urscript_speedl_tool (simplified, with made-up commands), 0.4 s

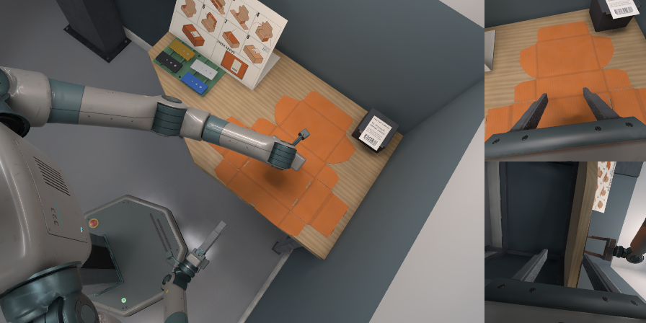R 32 1313 156, 62 -1 78, 0 -100 -1, 90. L 261 1173 405, 28 89 36, 78 0 -62, 90. Base. Camera 2099, 8 95 29, 100 -8 0

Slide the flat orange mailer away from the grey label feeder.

right: speedl(in_tool([0.000, 0.000, 0.000, 0.00, 0.00, 0.00]), a=5)
right: rq_move(76)
left: speedl(in_tool([-0.045, -0.005, 0.086, -0.01, 0.00, 0.02]), a=5)
left: rq_move(76)
set_base([0.000, 0.000, 0.000])
